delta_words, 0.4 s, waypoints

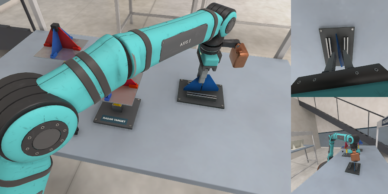R 220 479 566, -1 100 -1, 2 1 100, 22. Base. Camera 557, 1 72 69, 100 -1 0

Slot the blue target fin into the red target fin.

R up 1 tipaway 0 close 22 B500500500
